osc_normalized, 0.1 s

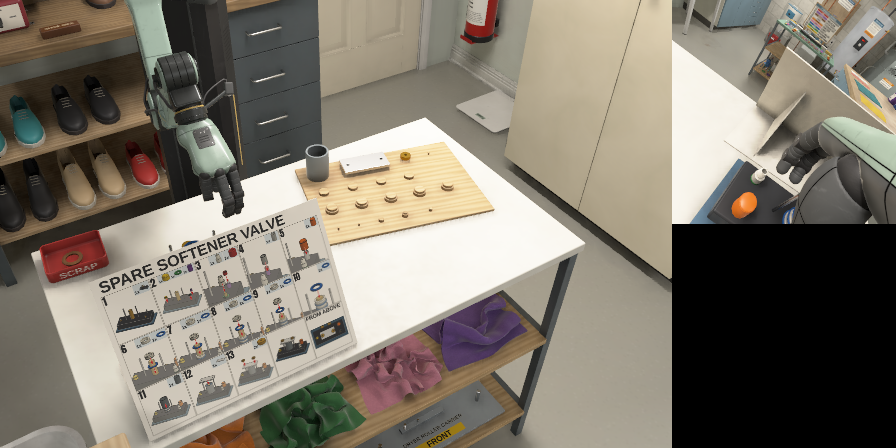R 538 342 181, 1 0 -100, 77 64 0, 67, tips 19 13 148, 31 99 149, 8 99 150, -13 49 80. Base. Camera 1536 791 1042, -73 -16 -66, -20 98 -1

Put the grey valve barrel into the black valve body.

[-0.132, 0.044, -0.023, 0.013, -0.002, 0.010, -0.17, 0.000, 0.000, 0.000, 0.000, 0.000, 0.000, 0.000, 0.000, 0.000, 0.000, 0.000, 0.000, 0.000, 0.000, 0.000]
